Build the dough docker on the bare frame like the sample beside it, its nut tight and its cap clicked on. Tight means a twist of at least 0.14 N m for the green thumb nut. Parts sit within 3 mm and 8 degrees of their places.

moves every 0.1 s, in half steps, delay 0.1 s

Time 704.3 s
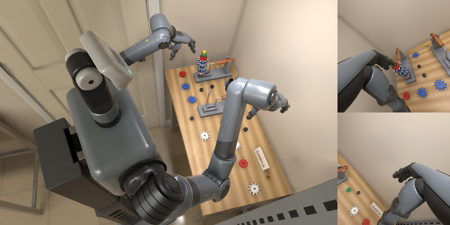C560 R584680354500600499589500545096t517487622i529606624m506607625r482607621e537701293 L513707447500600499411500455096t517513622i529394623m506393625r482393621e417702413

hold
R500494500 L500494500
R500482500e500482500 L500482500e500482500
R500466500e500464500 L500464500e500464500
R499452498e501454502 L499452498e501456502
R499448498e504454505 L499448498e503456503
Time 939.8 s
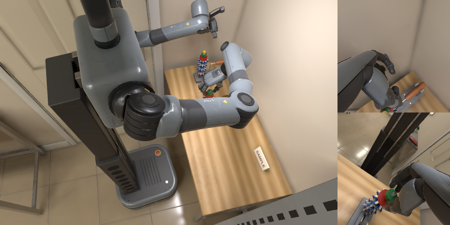C560 R547728408499600503401500483032t516523624i526572625m506571624r487540566e551649336 L557707481544587477497476403017t517477608i526431609m506456575r487460566e451693454

Rt501505500i499494500m500495500
R501496502
Rt501505500i499494500m500495500
R498500501t500501500i500498500m500498500
R499502498500502500500t500506499i500496499m500498499
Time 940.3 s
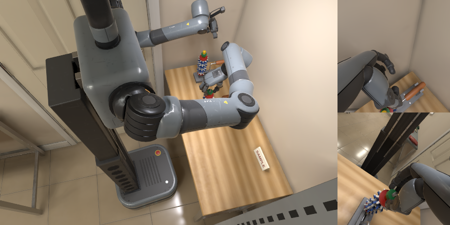C560 R548728408499600503401500483025t517526624i525567625m506567625r487540566e551649335 L557707481544587477497476403017t517477608i526431609m506456575r487460566e451693454

R499500498500508500500t501512497i500494498m500496498r500500497
R500498500498532501500t502517495i499492497m500494497
R500500500499574503500r500500497
R501500497501606502500t502516496i499492498m500492498r500500497e516498398
R501498496501618502500r500500497
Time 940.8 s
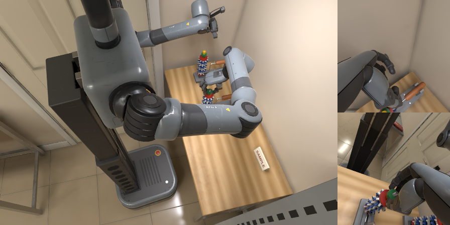C560 R548729408500600502402499521022t516528623i525566624m506567624r487540563e552650329 L557707481544587477497476403017t517477608i526431609m506456575r487460566e451693454

R500498494501610504500r500500497e507482401
R499500496501590504500m500492497r500500497
R500500500501576502500
R500500500501570502500r500501498
R500498500501568502500
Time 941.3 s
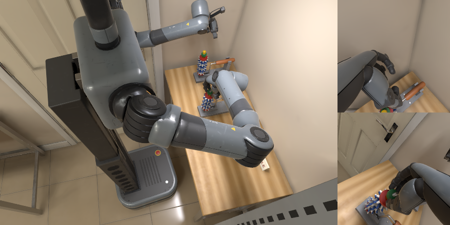C560 R548729407500600502455498589022t516528623i525566625m506566624r487540559e554645307 L557707481544587477497476403017t517477608i526431609m506456575r487460566e451693454

R497498499501568502500
R497498499501570502500t504516496r500501499
R499500498501582502500
R500500500501598502500m500489496r500501499
R502498499500602500500
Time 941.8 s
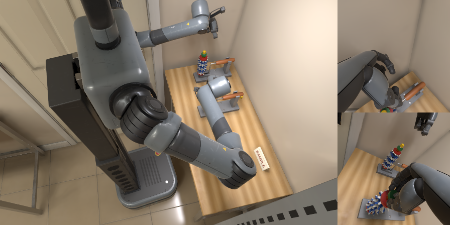C560 R547729408498600502523498597021t514529623i525563624m506569625r487542557e545660295 L557707481544587477497476403017t517477608i526431609m506456575r487460566e451693454

R505498496500592500500
R507500496498574501500t503512496i500498499m500486495
R506500494498560501500
R508500491497542499500t500505499i500500501m500493498e481524525
R507500489497520499500t498498501i500501501m500500501
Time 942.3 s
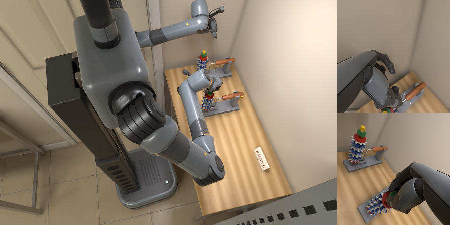C560 R546728409499600504578499562014t519534622i525559623m506569625r486542557e529681300 L557707481544587477497476403017t517477608i526431609m506456575r487460566e451693454

R507498487t498497501i500503501m500501500 L502498493
R507498487497500499500t499497500i500504500m500501499
R507500489497498499500t499496500i500504500m500501499 L501498496
Rt499496500i500503500m500501499
Rt500493500i501507500m500504499r500499504
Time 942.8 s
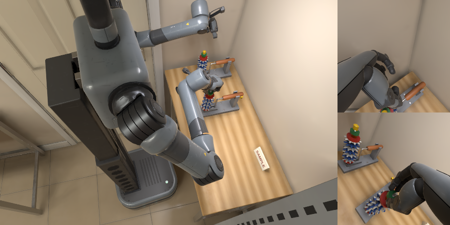C560 R547727408500600504583498556022t517530623i525564624m506572625r486542557e529682301 L557707481544587477497476403017t517477608i526431609m506456575r487460566e451693454

Rt500494500i501509500m500502499r500499505
Ri501509501m500499500r500499505 L500500500
R500502500498496501500t500497500i501506500m500497500r500499505
R503504501500466500500i500501500r500499505
R506508500502426499500i500498500 L499500503
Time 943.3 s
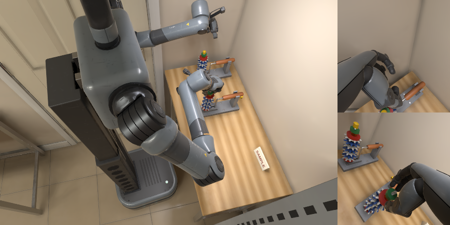C560 R547728407500600503580499560035t517522623i526575624m506573625r487540564e529682301 L557707480544587477497476403017t517477608i526431609m506456575r487460566e451693454

R507508496501404497500e560418458
R505502496501400497500e571400480
R504500499502406499500i500499500 L501500497
R502498499502416499500 L502500499
R502498499501424497500
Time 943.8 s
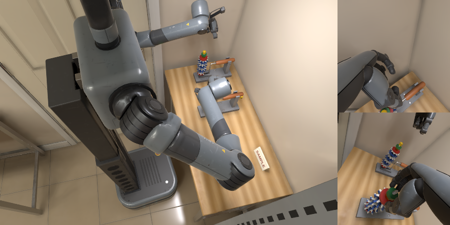C560 R548729407499600503508497600035t517521623i526573624m506572625r487540566e544661295 L557707480544587477497476403017t517477608i526431609m506456575r487460566e451693454

R504498499501432497500
R506498500501438497500
R504498501499438498500e512482544
R500500500499426498500e497534537
R497500499499414498500
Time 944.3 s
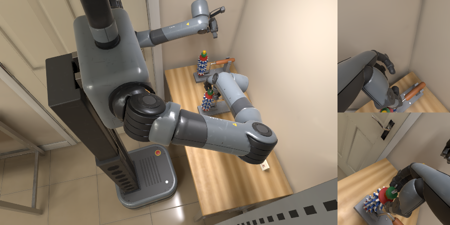C560 R549729407500600503447498585035t517521623i526573625m506572625r487540566e555641307 L557707481544587477497476403017t517477608i526431609m506456575r487460566e451693454

R498496501500436500500
R497496503501474502500
L498500501
hold
hold
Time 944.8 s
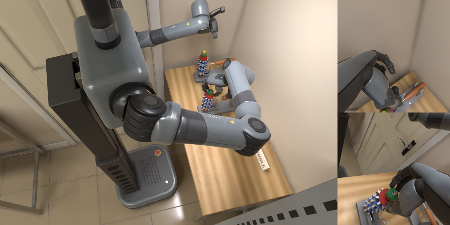C560 R549729408499600504420497560035t517521623i526572624m506572625r487540566e554647314 L557707481544587477497476403017t517477608i526431609m506456575r487460566e451693454

hold
R502500499
R502502499
hold
R499500498
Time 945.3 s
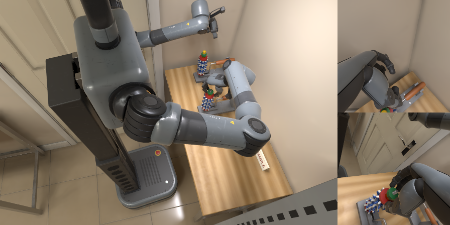C560 R549729407499600504421497561035t517521623i526572624m506572625r487540566e554647314 L557707481544587477497476403017t517477608i526431609m506456575r487460566e451693454

hold
hold
R499496503497500499500t500503500i500496500m500495500
R495494506t500509500i499491500
R495496506i500496500m500495500
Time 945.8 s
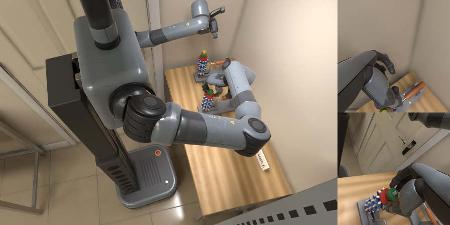C560 R549728407499600503421498561031t517523623i526570625m506570625r487540566e554647314 L557707480544587477497476403017t517477608i526431609m506456575r487460566e451693454

R499500503t500503501i500501500m500495500
R500500500500506500500t501501499i500497499m500498499
R499500498500516500500t501507498i499492498m500496498r500500498
R501500497500542500500t501510497i499493499m500496498r500500497
R502500499500566500500t501512497m500496498e504472459
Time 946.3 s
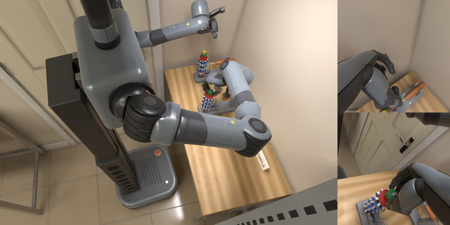C560 R548728408500600502427498568023t516527623i525567624m506566624r487540565e554646314 L557707481544587477497476403017t517477608i526431609m506456575r487460566e451693454

R501500497501576502500t503513497i499493499m500495499r500500497
R497500499501572504500t504514496i499492498m500493498r500500497e491508451
R496500499501568504500t505516495i499490497e476550445
R498500501501570502500t505513497i499492498r500500497
R500498500501578502500t506515496m500491497
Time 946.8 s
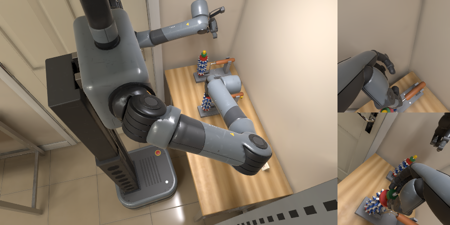C560 R548729408499600502477498597021t514529622i525565624m506567625r487540561e552647301 L557707481544587477497476403017t517477608i526431609m506456575r487460566e451693454

R502498499501586502500t507516496m500490496r500501497
R504498501500594500500t507517495
R506500500498602501500
R510500499498604501500t503514496i500497499m500487496r500501499e436586535
R511502496498602501500t500511496m500485494e445570553
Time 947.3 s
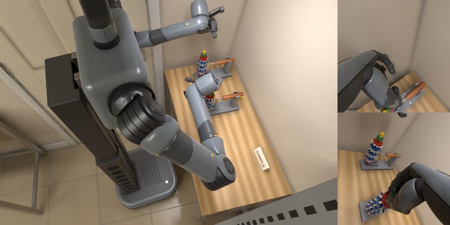C560 R546728408498600502563499578016t519532622i525560623m506570625r487541558e536674296 L556707481545587477497476403017t517477608i526431609m506456575r487460566e451693454

R509502495498590501500r500501499
R508502491498580501500t499512496i500498499m500483494r500501499 L505500494
R507502487498564501500i500499500
R504504486496548501500t501509498m500488496
R503504489496528499500t501504499i500499500m500497499
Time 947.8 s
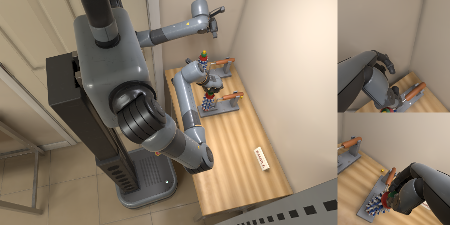C560 R547728409499600504599500517016t517532622i525559623m506569625r486543556e523688310 L557707481544587477497476403017t517477608i526431609m506456575r487460566e451693454

R501502489t501501500i500501500m500501500
R500502487498500501500t502500499i500502500
R501502489498496501500t501499499i500503500m500501499 L499498496
Ri500503500m500502499r500499501
Rt500495501i501508501m500504500r500499503
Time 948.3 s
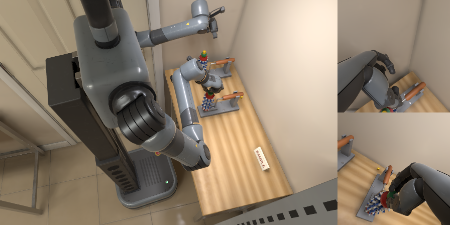C560 R547727409500600504600500510019t518530622i525560623m506572626r486543556e521690314 L557707481544587477497476403017t517477608i526431609m506456575r487460566e451693454

Rt500494502i501511502m500502500r500498506
Rt499494502i501513502m500499500r500498506
Rt499495501i501510501r500499506
R500500500i500502500r500500504
R499486503t500498500i500498500r500500503e509494503 L503498497500502500500t500505500i501495500
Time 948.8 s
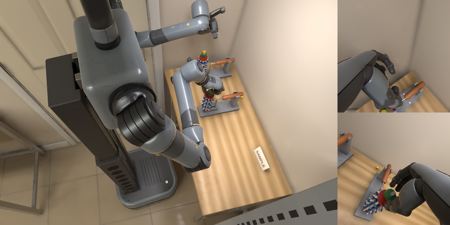C560 R548728407500600503600500510034t517523624i526575625m506573625r487540564e521689313 L557707480544587477497476403017t517477608i526431609m506456575r487460566e451693454

R497462505e514492506 L512494484502506499500t500511503i501489503
R489458487500496500500r500500501 L520498471504514501500t499515510i501485510
R475482453503488501500 L527512460509526503500t499515514i501484515
R461514424507482502500 L529522457512532505500t500514512i501486512
R455536411509478503500 L530526455511536503500
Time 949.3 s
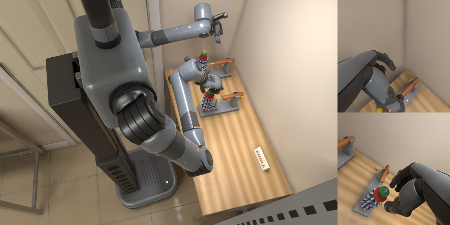C560 R544722402499600504599500516034t517522624i526572625m506572625r487540566e522688309 L562709474540589476483481403044t516494620i527411622m506456575r487460566e453693454

R453550410509476503500e470472373 L527526458511536503500i500496501
R452560414509474503500e470458377 L526530462511536503500t500503500i500499500
R458560427508478504500e469456396 L527532466511536503500t500502500
R467552441505482503500 L527534466511536503500
R479536460504488501500 L526534464511534503500e511490515
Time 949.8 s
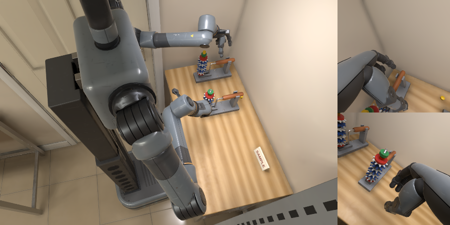C560 R533735381495599511594501535034t517522624i526572625m506572625r487540566e513681277 L568716464529592474455490411054t517502624i528406625m506456575r487460566e454691457

R492518482503494501500 L526534464511534503500
R499506496 L527532466511534503500
L525534465512536505500
L525534467511536503500
L525536467511534503500
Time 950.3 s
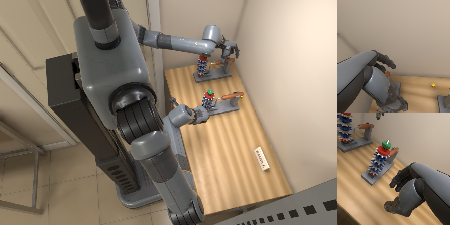C560 R530740376494599513591500541034t517522624i526572625m506572625r487540566e511677270 L575726453516596478426497433055t517502624i528406625m506456575r487460566e459689460

L526534464511534503500
L525534465511536503500
L525536467511536503500
L526538469511534503500
L524540469511534503500
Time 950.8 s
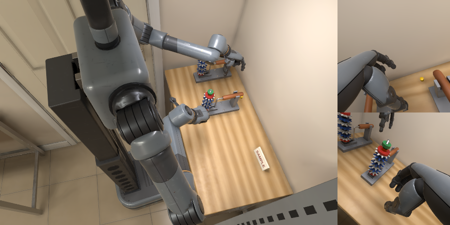C560 R530740376494599513591500541034t517522624i526572625m506572625r487540566e511677270 L582737444507599485408501461055t517502624i528406625m506456575r487460566e466687461

L524540469511534503500
L524540471512536505500
L523542474512536505500
L522544476511534503500
L521546479511534503500
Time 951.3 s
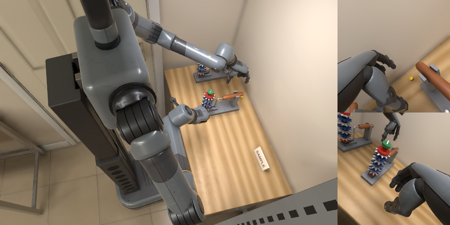C560 R530740376494599513591500541034t517522624i526572625m506572625r487540566e511677270 L588749436500600495400500494055t517502624i528406625m506456575r487460566e477683459

L518548484511534503500
L517550488511534503500
L515550493511532503500
L513546500509528503500
L509538503505520503500
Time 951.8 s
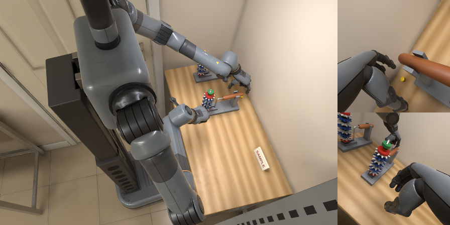C560 R530740376494599513591500541034t517522624i526572625m506572625r487540566e511677270 L592761433497600505403496522055t517502624i528406625m506456575r487460566e489680454

L505518503502508499500
hold
hold
hold
hold
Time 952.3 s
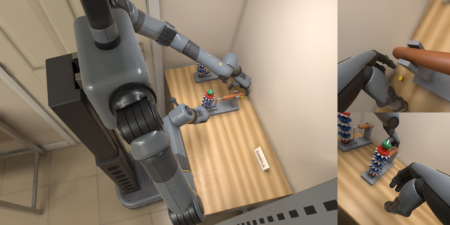C560 R530740376494599513591500541034t517522624i526572625m506572625r487540566e511677270 L594766434498600508405495531055t517502624i528406625m506456575r487460566e493678451

L501528502
L499556503
L500552500
L500534500
L500518500
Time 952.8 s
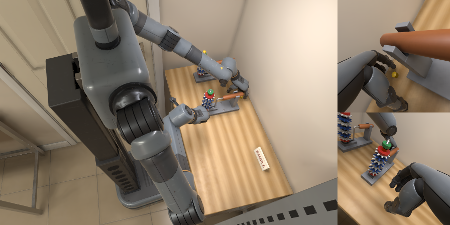C560 R530740376494599513591500541034t517522624i526572625m506572625r487540566e511677270 L594775434497600508405495531055t517502624i528406625m506456575r487460566e496679443

L499508503
L500504506
L498502513
L490500516
L481500521
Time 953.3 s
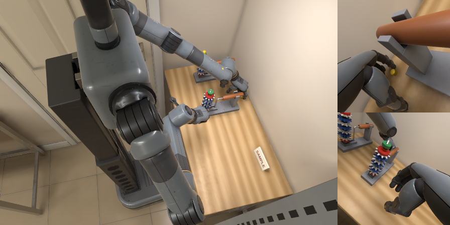C560 R530740376494599513591500541034t517522624i526572625m506572625r487540566e511677270 L593777436498600508405495531055t517502624i528406625m506456575r487460566e499678440

L478500522
L479498519
L485500511
L495500504
hold
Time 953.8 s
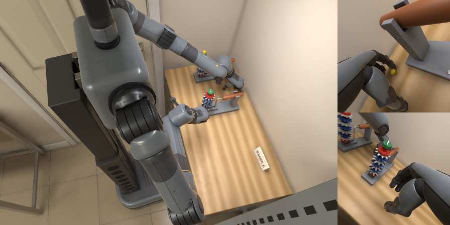C560 R530740376494599513591500541034t517522624i526572625m506572625r487540566e511677270 L589777441498600508405495530055t517502624i528406625m506456575r487460566e492680448

hold
L507500502
L510500505
L507500508
L502498512
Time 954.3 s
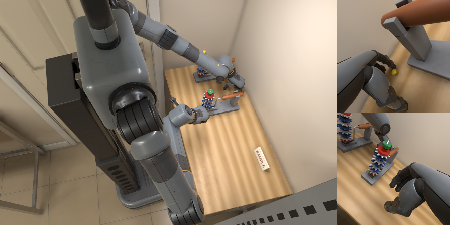C560 R530740376494599513591500541034t517522624i526572625m506572625r487540566e511677270 L590777441497600508405495530055t517502624i528406625m506456575r487460566e494679446

L493500511
L485500507e484500524
L480500504
L482498504
hold
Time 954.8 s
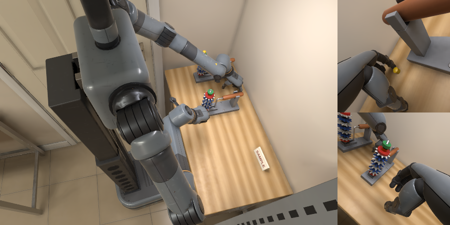C560 R530740376494599513591500541034t517522624i526572625m506572625r487540566e511677270 L588777443498600508405495530055t517502624i528406625m506456575r487460566e492679450

hold
hold
L500500500
L500496500
L498480501
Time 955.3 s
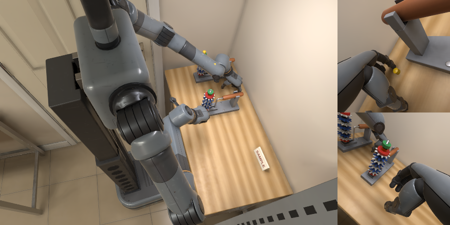C560 R530740376494599513591500541034t517522624i526572625m506572625r487540566e511677270 L587777443497600508405495530055t517502624i528406625m506456575r487460566e490680451

L499466503
L499474503
hold
hold
hold
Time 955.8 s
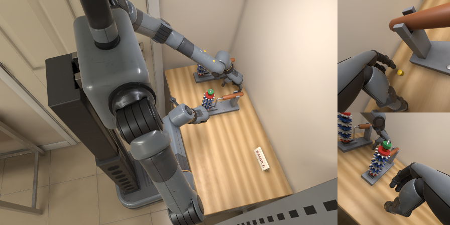C560 R530740376494599513591500541034t517522624i526572625m506572625r487540566e511677270 L586772444498600508405495530055t517502624i528406625m506456575r487460566e488679456

hold
hold
Lt500501500i500498500m500500504
Lt500504500i501494500m500495522
Lt500508499i501492499m500471543
Lt500509498i501492498m500448542
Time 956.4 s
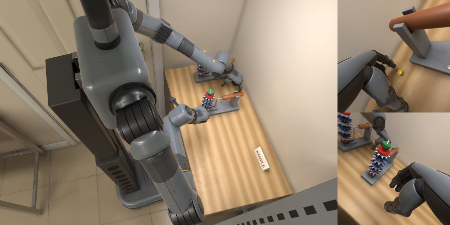C560 R530740376494599513591500541034t517522624i526572625m506572625r487540566e511677270 L586772444497600508405495530061t517505624i528401625m506455590r487460566e488679456

Li501494498m500448525
Lm500463507
Lm500482500
hold
hold
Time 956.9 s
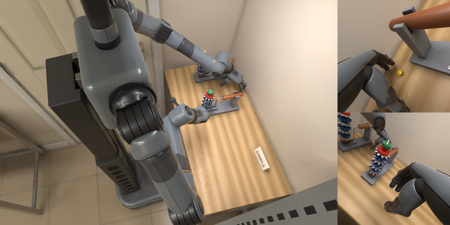C560 R530740376494599513591500541034t517522624i526572625m506572625r487540566e511677270 L586772444497600508405495530096t517513622i529394623m506394625r487460566e488679456

L506484494498494501500t500489502i499510502m500505500
L513466489496486499500t500483502i498515502m500511500
L519456486492480496500t500483501i498516501m500512500
L520458485492474494500t500487500i499512500m500512500
L519488488492476496500t500488500i499511500m500512500
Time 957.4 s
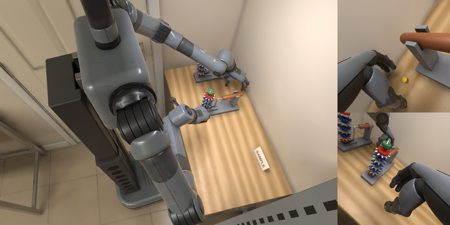C560 R530740376494599513591501541034t517522624i526572625m506572625r487540566e511677270 L589766441498600504402497522076t517498624i528408625m506403624r487460566e486679456

L517522493495482497500t500486500i499512500m500512500
L511522496497490497500t500484500i499512500m500512500
L504508499i499512500m500512500
L498502501500500500500t500491500i499511500m500512500
L498500501t500499500i499506500m500512500
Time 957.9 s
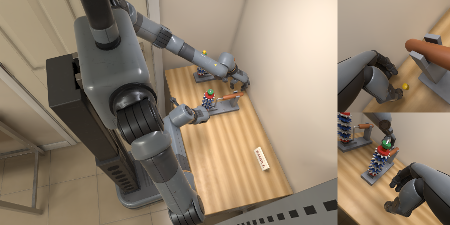C560 R530740376494599513591501541034t517522624i526572625m506572625r487540566e511677270 L593767439500600500400500508034t517476624i526428625m506423625r487460566e487682451

Lt500498500i500504500m500505500
Lt500501500i500501500
Lt500496499i500503499m500500499
Lt500500499i500501500m500501500e497506490
Lt500496499i500502499m500503499e494514481
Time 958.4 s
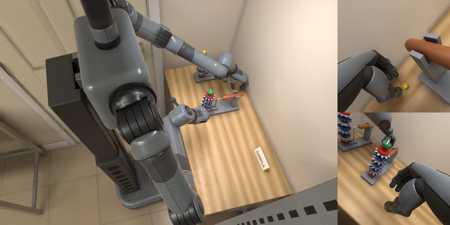C560 R530740376494599513591500541034t517522624i526572625m506572625r487540566e511677270 L593767440500600500400500508024t517473623i525434624m506431624r487460566e488682451

Lt501494499i500503499m500504499r500500497e492518475
Lt501491499i500504499m500504499e493518473
L498500501r500500497
L498502501t499505501i500496501m500499501r500500503
hold
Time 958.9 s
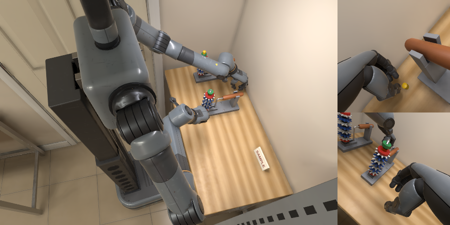C560 R530740376494599513591500541034t517522624i526572625m506572625r487540566e511677270 L592767440500600500400500508012t518465622i525438624m506436623r487460563e486686446

hold
hold
L498524494
L499546490
L500546494
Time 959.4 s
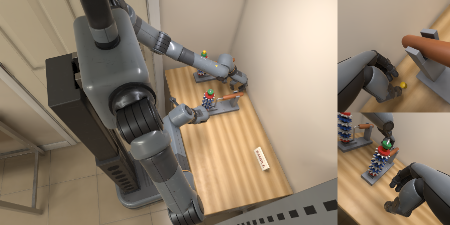C560 R530740376494599513591500541034t517522624i526572625m506572625r487540566e511677270 L592771439500600500400500508022t516473623i525433625m506434624r487460567e487686444

L501534497
L500522500
L498514501t500498500i500502500m500502500
Lt500496500i500504500m500504500
L500502500i500505500m500504500
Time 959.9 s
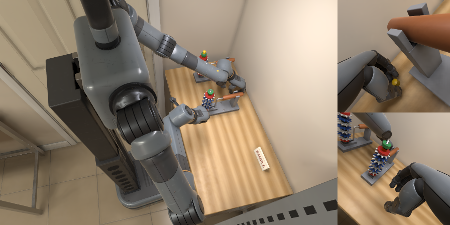C560 R530740376494599513591500541034t517522624i526572625m506572625r487540566e511677270 L592778438500600500400500508021t516472623i525434625m506435624r487460567e492684438

Lt500496500i500505500m500504500
Lt500497500i500505500m500504500
Lt500497500i500505500m500504500
Lt500497500i500505500m500504500
L498498501t500501500i500500499m500505500
